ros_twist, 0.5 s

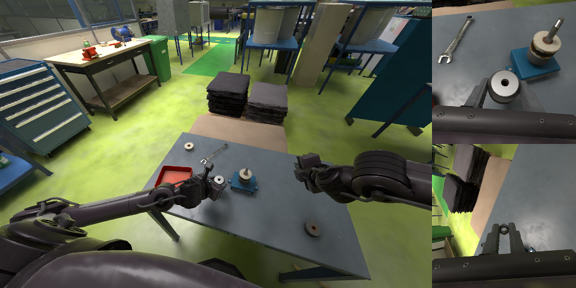R 521 -182 205, 72 7 -69, -58 -47 -66, 15. L 443 105 82, 69 -25 -68, -34 -94 0, 53. Base. Camera 132 23 646, 67 20 -71, 29 -96 0

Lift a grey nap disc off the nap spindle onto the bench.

right_twist: {linear: {x: 0.000, y: 0.000, z: 0.000}, angular: {x: 0.00, y: 0.00, z: 0.00}}
right_gripper: {position: 0.000}
left_twist: {linear: {x: -0.005, y: 0.010, z: -0.098}, angular: {x: 0.01, y: 0.00, z: 0.06}}
left_gripper: {position: 0.045}
cmd_vel: {linear: {x: 0.000, y: 0.000}, angular: {z: 0.000}}
